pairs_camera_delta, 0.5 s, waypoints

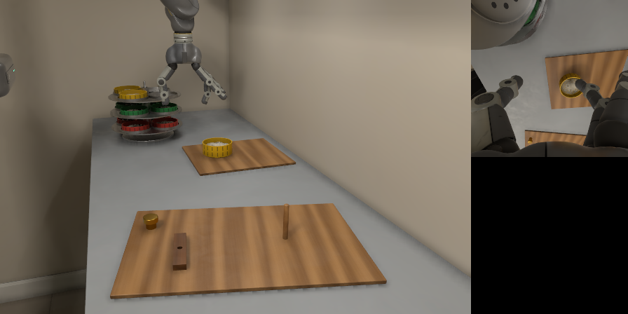R -163 -192 1332, 0 94 33, 99 -5 15, 104, tips 0 -65 176, 30 125 157, 0 62 178, -30 121 160. Base. Camera 434, -1 -94 -33

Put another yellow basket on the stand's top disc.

position x=+105 y=+106 z=-39 rotation rx=-0.2 ry=+22.0 rz=+7.4 grip=+1 thumb thumb_x=+0 thumb_y=-1 thumb_z=+0 index index_x=+0 index_y=+0 index_z=+0 middle middle_x=+0 middle_y=+0 middle_z=+0 ring ring_x=+0 ring_y=+2 ring_z=-2 | base forward=+0 left=+0 turn_left=+0.0
